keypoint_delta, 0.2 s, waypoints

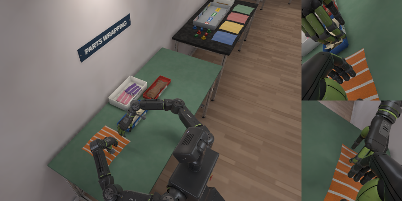R -185 1272 883, -2 100 -2, -69 -3 -72, 43, tips 15 18 124, 21 76 125, 4 76 125, -13 76 122, -28 78 109. L -278 1318 784, 1 100 2, -45 2 -89, 44, tips 15 -17 124, 21 -76 125, 4 -76 125, -13 -77 122, -28 -78 110. Base. Camera 1407, -1 73 69, 100 1 0

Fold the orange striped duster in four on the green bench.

R495501506504499507500501498t500500500i500500500m500500500r500500500l500500500 L501517514493500496506501500t500500500i500500500m500500500r500500500l500500500 B500500500
